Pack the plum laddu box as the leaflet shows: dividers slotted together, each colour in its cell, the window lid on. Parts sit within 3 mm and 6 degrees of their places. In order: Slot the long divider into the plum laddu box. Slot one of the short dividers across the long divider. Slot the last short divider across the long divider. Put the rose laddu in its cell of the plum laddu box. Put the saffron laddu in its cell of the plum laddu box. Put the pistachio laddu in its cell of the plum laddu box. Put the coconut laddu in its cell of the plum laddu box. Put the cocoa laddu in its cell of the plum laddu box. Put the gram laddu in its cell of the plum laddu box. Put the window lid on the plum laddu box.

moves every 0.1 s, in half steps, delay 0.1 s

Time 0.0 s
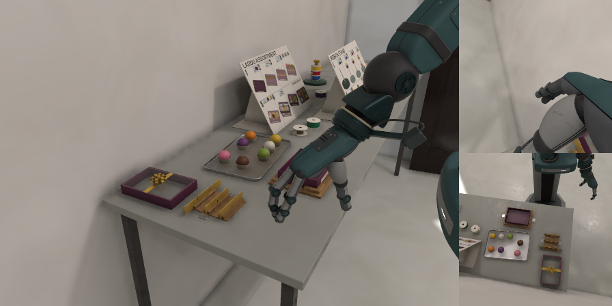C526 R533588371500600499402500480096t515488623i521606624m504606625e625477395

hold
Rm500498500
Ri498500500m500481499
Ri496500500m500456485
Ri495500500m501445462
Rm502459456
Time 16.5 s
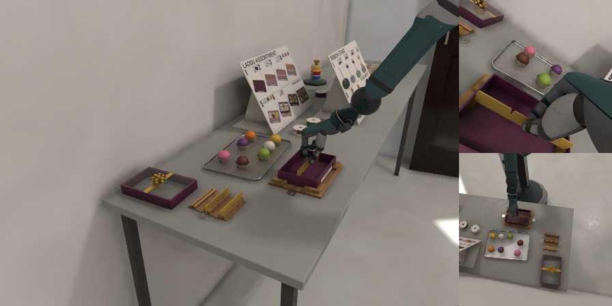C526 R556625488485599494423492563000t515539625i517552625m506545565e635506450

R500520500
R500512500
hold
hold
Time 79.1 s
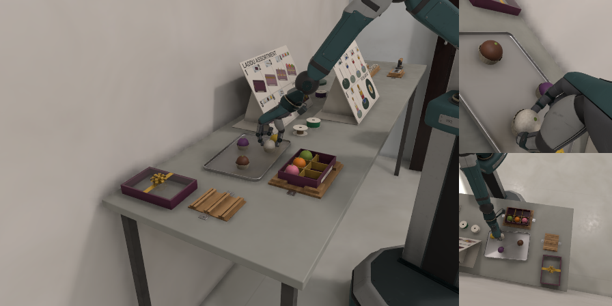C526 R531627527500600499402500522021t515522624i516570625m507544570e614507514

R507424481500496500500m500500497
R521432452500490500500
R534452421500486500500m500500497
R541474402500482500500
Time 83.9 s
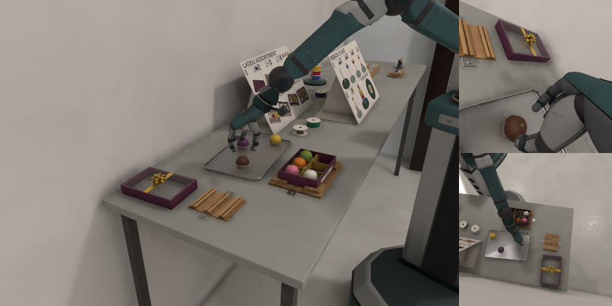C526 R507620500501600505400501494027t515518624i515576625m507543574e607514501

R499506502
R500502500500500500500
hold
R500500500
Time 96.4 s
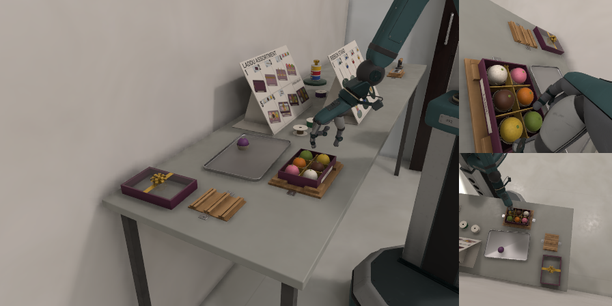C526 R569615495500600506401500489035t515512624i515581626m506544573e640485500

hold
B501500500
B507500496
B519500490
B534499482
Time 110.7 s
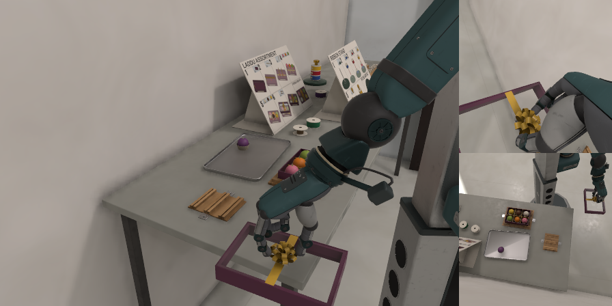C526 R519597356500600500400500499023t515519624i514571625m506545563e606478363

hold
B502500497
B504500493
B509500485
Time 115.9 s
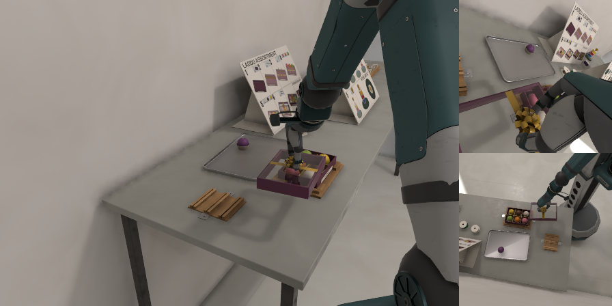C526 R538603447499600499496501600023t515520624i515572626m506545563e547491350

R548512606500510500500
R548512606502508501500
R548512604502508501500
R547514601502508501500
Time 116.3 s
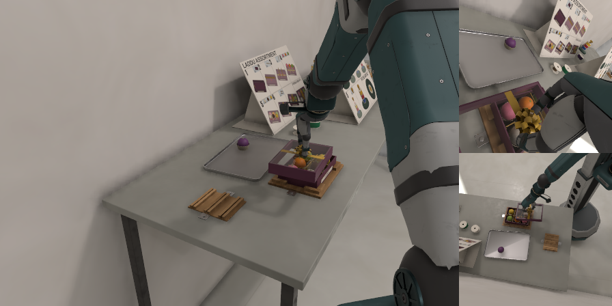C526 R548605469499600498503502600023t514520624i515571626m506545563e550503364

R542516593502508501500
R531522568
R518526540
R509518518
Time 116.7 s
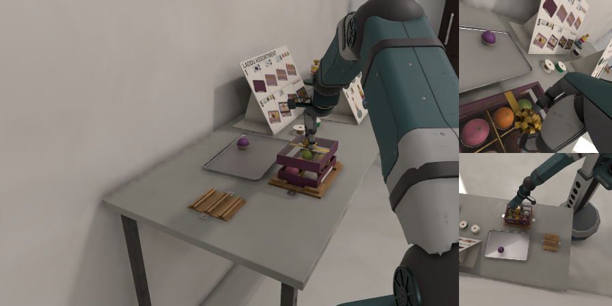C526 R555610485498600498507502600023t514520624i515571626m506545563e553519376

hold
hold
Rt502513498
R500500500502502501500
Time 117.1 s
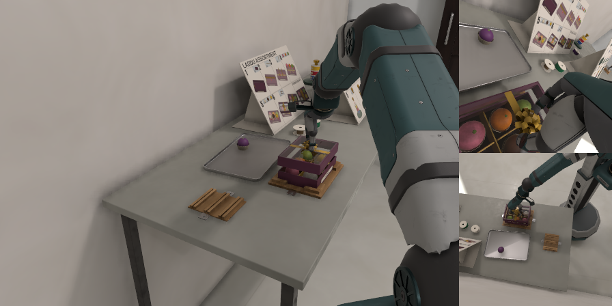C526 R556611487499600499508501600023t514520624i515571626m506545563e554522378

R503508499504502501500
R503516497504504501500
R501522498
R500526500
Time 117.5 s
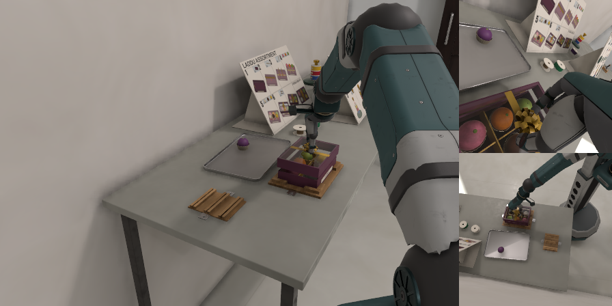C526 R556613487497600501509499600023t515520624i515571626m506545563e554522378

R500528500
R500526500
R500514500
hold
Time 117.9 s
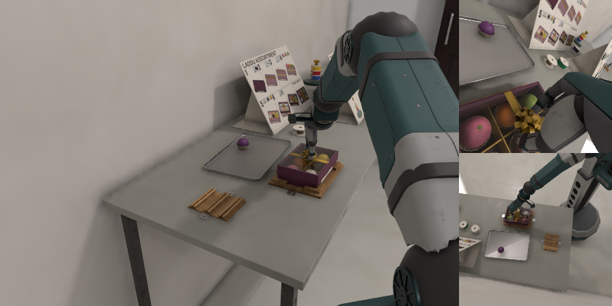C526 R556619487497600501509499600023t515520624i515571626m506545563e554525379

hold
R500502500500500500500t502510498i501490498
Rt500503500i500497500
Rt500499500i500501500
Rt500497500i500503500
Rt500495500i500505500
Rt500495500i500507500m500499505
Rt500498500i500504500m500498507
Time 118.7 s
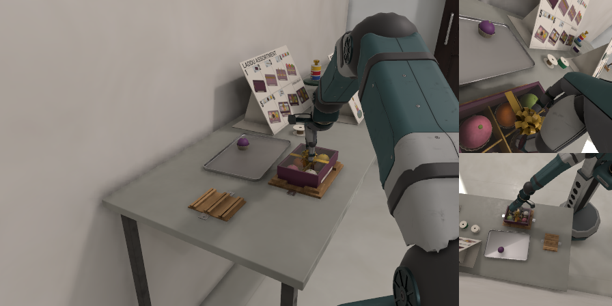C526 R556619487497600501509499600028t515517624i515575626m506545563e554525379

Rm500498508
R500498500m500500506
R500486500m500501504
R500472500m500501503
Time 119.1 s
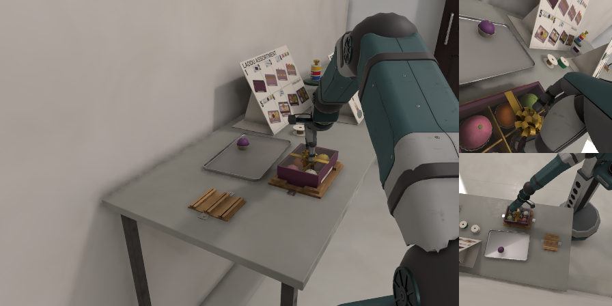C526 R556619487497600501509499600031t515515624i515579626m506542571e554525379

R501456498501498498500
R500444494499496497500
R498428480499496497500
R497416467499496497500
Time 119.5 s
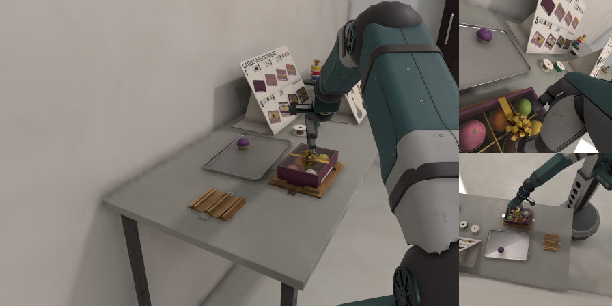C526 R556611486498600501508499600031t515515624i515579626m506543574e554521377

R496416450
R498430440498498499500
R500450447
R501468462
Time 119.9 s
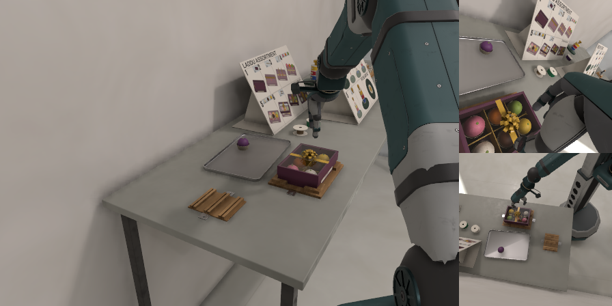C526 R556594477500600501506499600031t515515624i515579626m506543574e553506367

R500484481
hold
hold
hold
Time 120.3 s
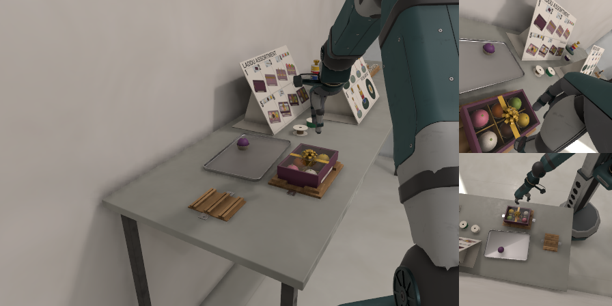C526 R556590472500600500506500600031t515515624i515579626m506543574e553501362

hold
hold
hold
hold
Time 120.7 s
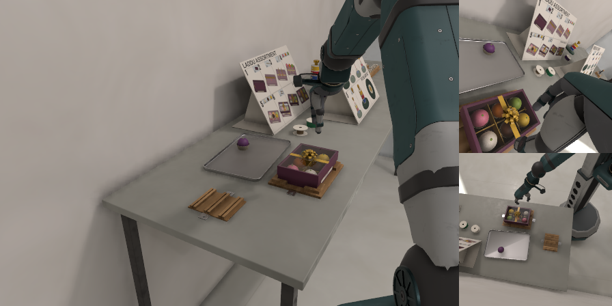C526 R556590472500600500506500600031t515515624i515579626m506543574e553501362

hold
hold
hold
hold
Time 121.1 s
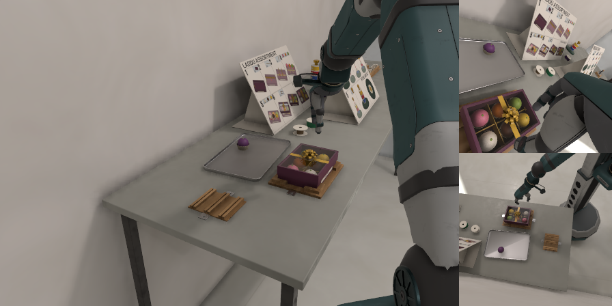C526 R556590472500600500506500600031t515515624i515579626m506543574e553501362

done
